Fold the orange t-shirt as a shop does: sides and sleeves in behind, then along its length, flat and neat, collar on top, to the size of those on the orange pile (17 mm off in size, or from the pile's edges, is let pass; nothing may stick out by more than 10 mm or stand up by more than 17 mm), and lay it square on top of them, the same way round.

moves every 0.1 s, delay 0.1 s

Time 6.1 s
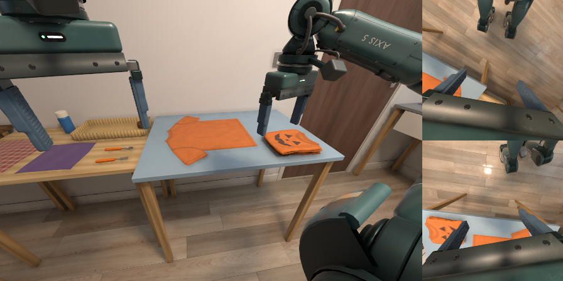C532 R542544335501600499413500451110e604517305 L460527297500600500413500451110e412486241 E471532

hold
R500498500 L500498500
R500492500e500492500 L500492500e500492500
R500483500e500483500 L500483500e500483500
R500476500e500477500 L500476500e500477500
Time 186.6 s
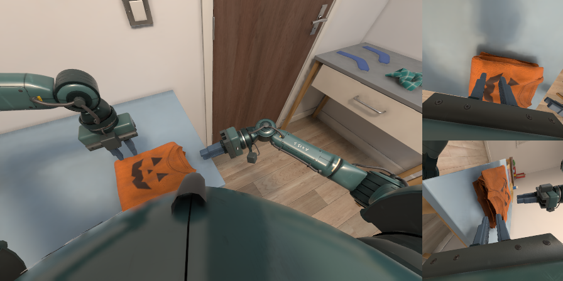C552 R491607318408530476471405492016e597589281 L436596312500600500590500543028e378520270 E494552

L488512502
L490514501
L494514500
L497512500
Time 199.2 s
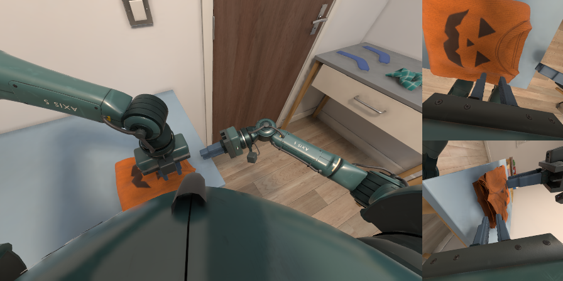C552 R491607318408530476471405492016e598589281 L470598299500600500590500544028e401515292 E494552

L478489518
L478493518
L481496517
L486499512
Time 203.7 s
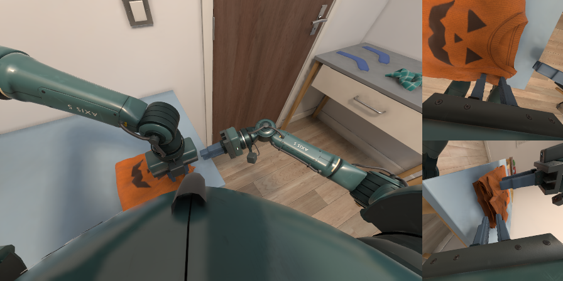C552 R491607318408530476471405492016e597589281 L476602299500600501590500543028e405516295 E494552

L472483516
L468487517
L466491517
L468494516e477499480
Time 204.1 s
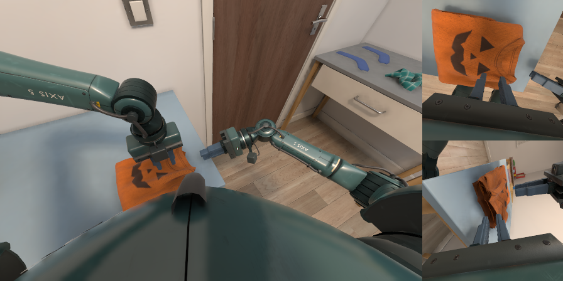C552 R491607318408530476471405492016e598589281 L464595306500600501590500543028e394515287 E494552

L475497512
L485498507
L493499503
hold
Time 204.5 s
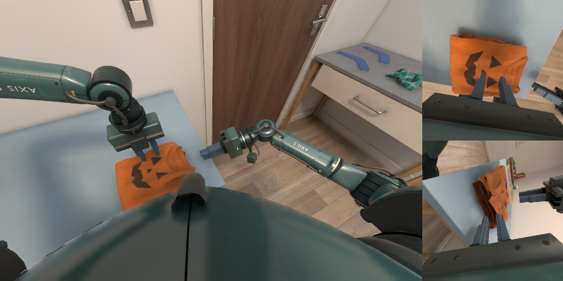C552 R491607318408530476471405492016e598589281 L455593310500600501590500543028e389515282 E494552

hold
hold
R500500497500501499490
R501500493500501498500
R501500489501501496500 L500500500
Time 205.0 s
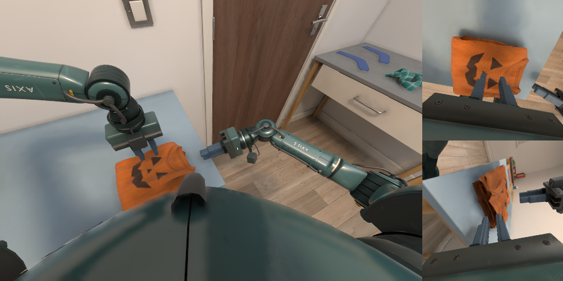C552 R491607317408531477470405492009e599588280 L455593310500600501590500543028e389515282 E494552

R500500487501500495500
R498501488501500496500
R497502488501500496500
R495503490501500496500
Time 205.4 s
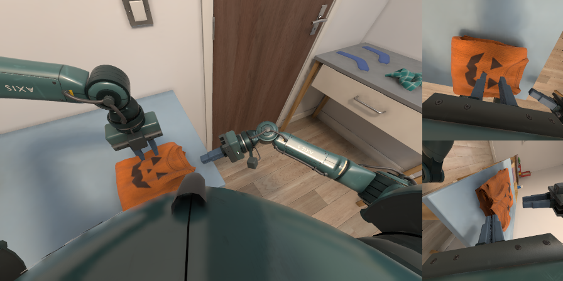C552 R491607313410537477464407491002e601587280 L455593310500600501590500543028e389515282 E494552

R494502492501500497500
R492503494
R492502496
R493502497
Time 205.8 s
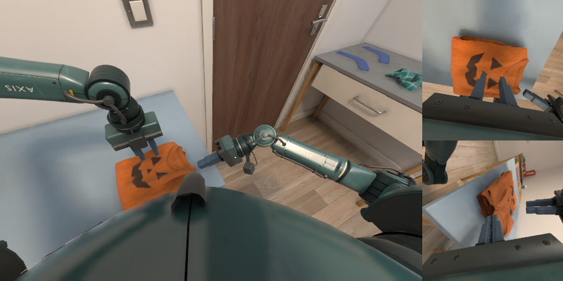C552 R488609309411541478461409490002e600587280 L455593310500600501590500543028e389515282 E494552

R493502497
R493503496
R494503497
R494502497
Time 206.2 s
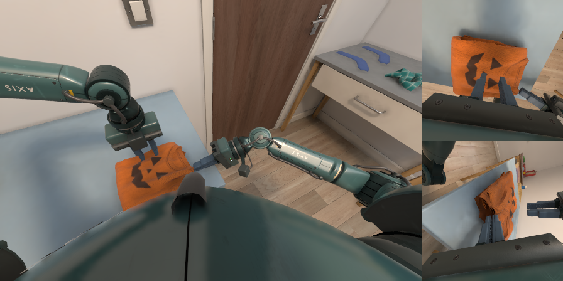C552 R485610307411541478461409490002e598588281 L455593310500600501590500543028e389515282 E494552

R495501498
R496501498
R497501498
R498501499
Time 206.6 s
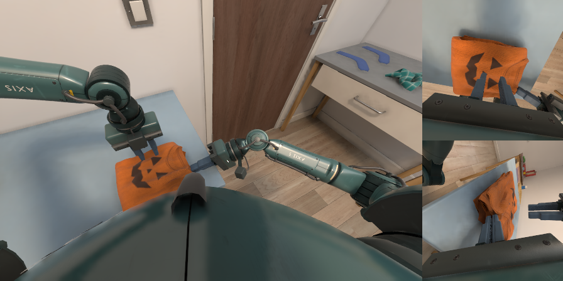C552 R483610306411541478461409490002e597589281 L455593310500600501590500543028e389515282 E494552

hold
R500500500
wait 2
L503501498
L506502494499499499500
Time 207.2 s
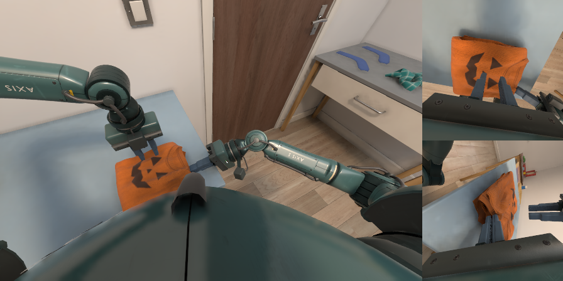C552 R483610306411541478461409490002e597589281 L455593310500600501590500543028e389515282 E494552

L511504490
L514506486
L518508483
L520509482
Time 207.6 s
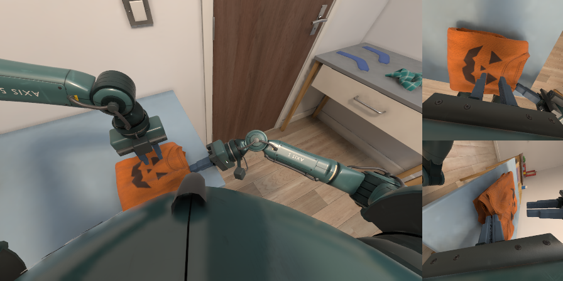C552 R483610306411541478461409490002e597589281 L459595306501600500590500544028e391515284 E494552

L518511484
L514513486
L508515491
L504514495e508503506
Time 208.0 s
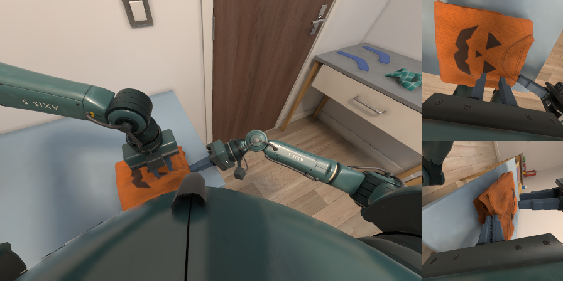C552 R483610306411541478461409490002e597589281 L466600299501600500590499544028e397518290 E494552

L501513498e505503504
L500511500
L498510501
L498508502
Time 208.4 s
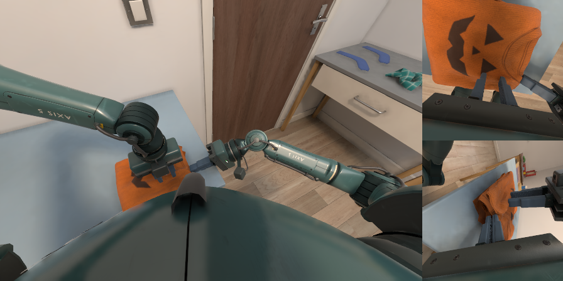C552 R483610306411541478461409490002e597589281 L467605298501600500590499544028e399519292 E494552

L498507501
L498506501
L498505501
L498504501
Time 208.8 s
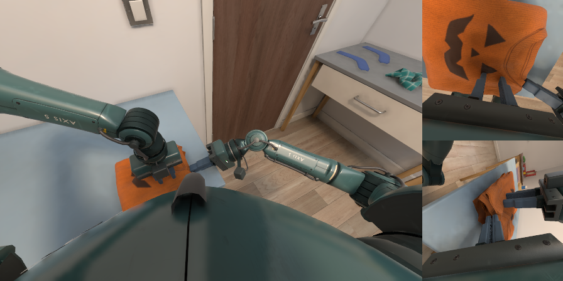C552 R483610306411541478461409490002e597589281 L466608299501600500590499544028e398521292 E494552

L499503500
hold
L500498500
L500495500
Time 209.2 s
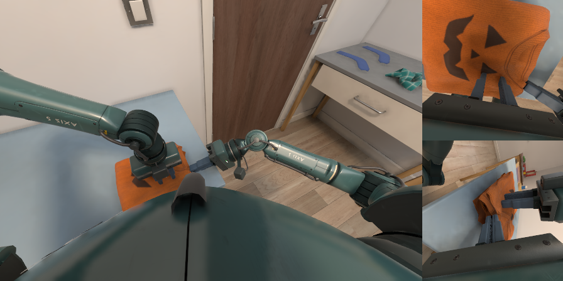C552 R483610306411541478461409490002e597589281 L466609299501600500590499544028e398521292 E494552

R501500501 L500490500
R503500501500499499500 L500486500
R506500503 L498482502
R508500505 L496479503
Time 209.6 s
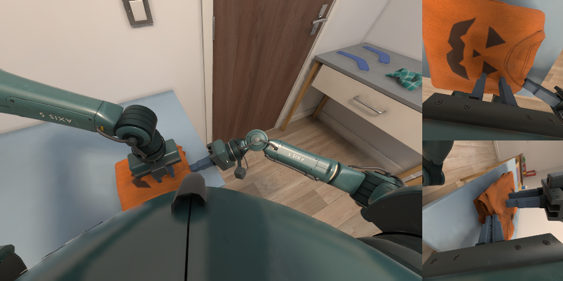C552 R484610306412541477460409490002e597589281 L466604299501600500590499544028e397518290 E494552

R510499507500500501500 L492479507
R511499508500500503500 L488481511
R512497511499500504500 L484485516
R511496513499500504500 L483489518
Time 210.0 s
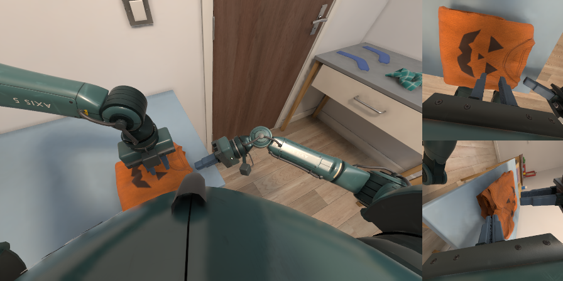C552 R487610309411540477462408490002e599588280 L462597302501600500590499544028e393515286 E494552

R509495515499500504500 L484492517
R505495515499500504500 L486495514
R502495512499500504500 L491498510
R500496509499500503500 L495500506
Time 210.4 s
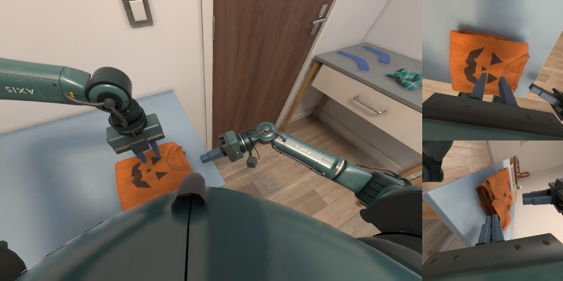C552 R491608315409534476467406492002e599588280 L456593308501600500590499544028e389515282 E494552

R499498505499500502500
R499499503
hold
L500500500
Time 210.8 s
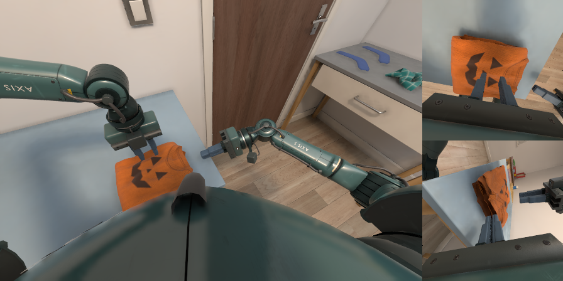C552 R491607318408531476470405493002e598589281 L454593310501600500590499544028e388516282 E494552

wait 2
L503501497500500501500e503495502
L507502493
L515504487
L521506483
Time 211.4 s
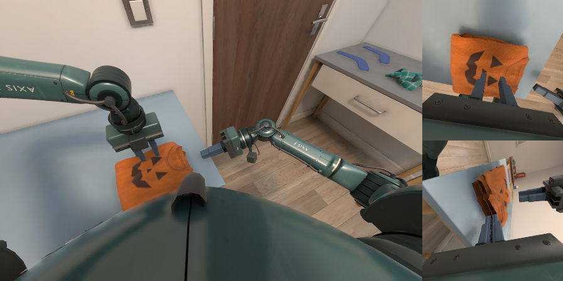C552 R491607318408531476470405493002e598589281 L456594308500600500590500544028e391514284 E494552

L526508477
L529511474
L529514474
L526515477
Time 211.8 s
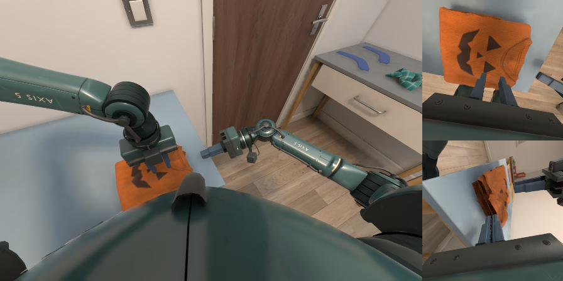C552 R491607318408531476470405493002e598589281 L466597300500600500590500544028e397514289 E494552

L520517482
L514517488e519507513
L508517492e514507509
L504515496
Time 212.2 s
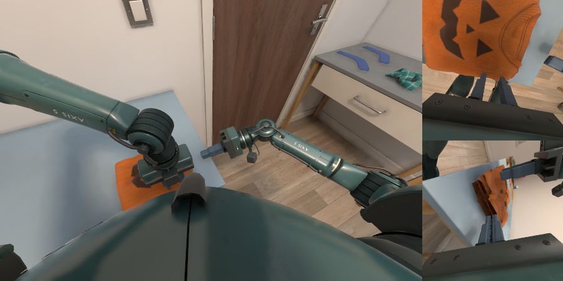C552 R491607318408531476470405493002e598589280 L475605292500600500590500544028e408518297 E494552

L501513498500501500500
L500510500
L499508502
L499505503
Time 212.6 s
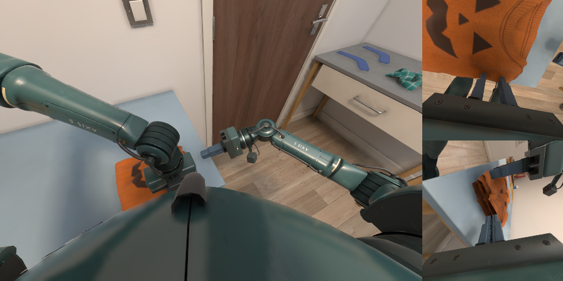C552 R491607318408531476470405493002e598589281 L476610291500600500590500543028e410521299 E494552

L498502504
L497501505
L496501506
L496500506
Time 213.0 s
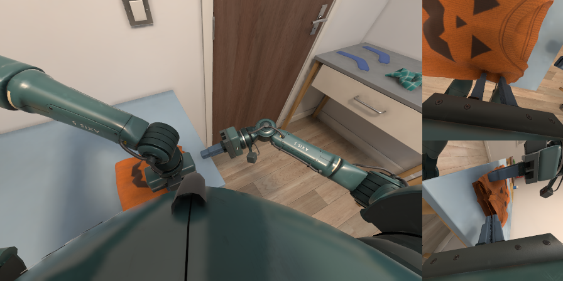C552 R491607318408531476470405493002e598589281 L475611293500600500590500543028e408522298 E494552

L497499505
L498499504
L498500503
L498500502
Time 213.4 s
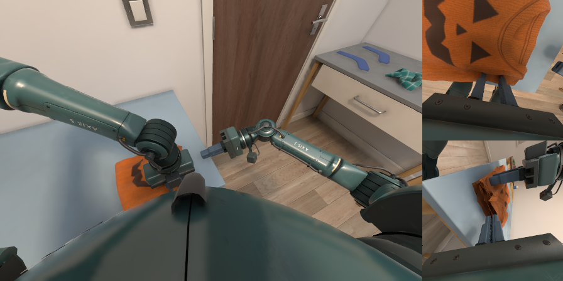C552 R491607318408531476470405493002e598589281 L474611295500600500590500543028e407521298 E494552

L499499501
L499496501
L500491501
L500486501
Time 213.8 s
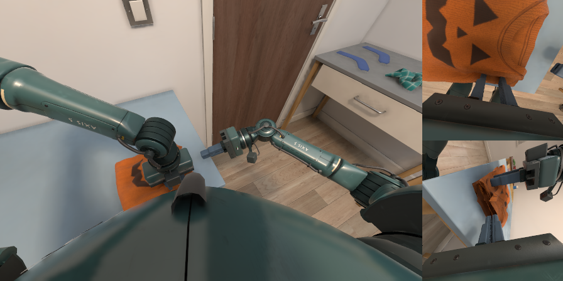C552 R491607318408531476470405493002e598589281 L473609295500600500590500543028e406520297 E494552

L499481501
L496478504
L489477509
L482478514
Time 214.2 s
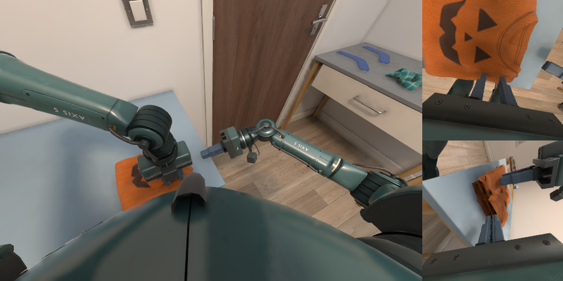C552 R491607318408531476470405493002e598589281 L473602296500600500590500543028e404517295 E494552

L475482518e476490480
L471486521
L471490521
L473494519
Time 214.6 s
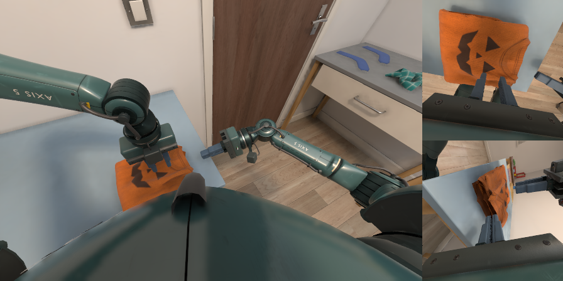C552 R491607318408531476470405493002e598589281 L463594303500600500590500543028e395513287 E494552

L480497515
L487498510
L494499504
hold
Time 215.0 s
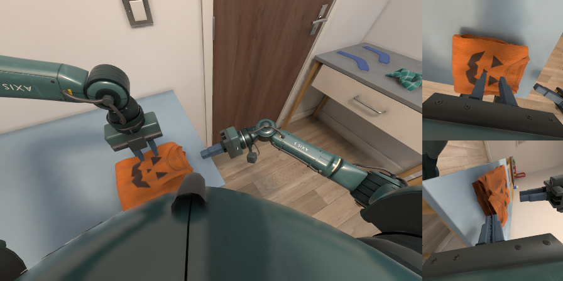C552 R491607318408531476470405493002e598589281 L454593309500600500590500543028e389514282 E494552

hold
hold
R501496500501500498505 L497496498501500499503
R503491501502500495512 L493492497501500499510
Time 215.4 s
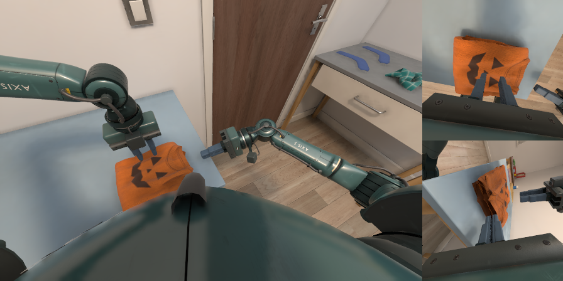C552 R491607318408531476470405493003e598589280 L454592309500600500590500543028e388514281 E494552

R504487501502499493500 L489488495501500498500
R505486501502499492512 L488487494500500498508
R506485501503499491500 L486486493501499498500
R506484501503499491513 L485486492501500498508
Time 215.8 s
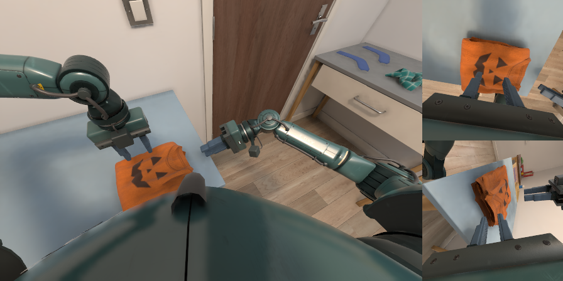C552 R493601318413543477459410488025e601583285 L448587307503600502590497543046e382514273 E494552

R506482501503499490500 L484485492501500498500
R507481502503499489513 L483484492501500498508
R507480501504498489500 L482484492501500497500
R506481501504498488513 L481484490501500497508
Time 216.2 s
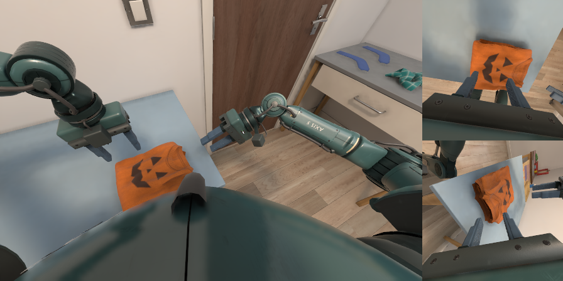C552 R496593319421557478446418483047e602575291 L441580303506600503590493543062e375515262 E494552

R506480501503499488500e499477517 L481485490501500497500
R506479501503499488512 L481485491501500497508
R507480501503498488500 L481486491501500497500
R506481500504498488512 L481487491502500498508
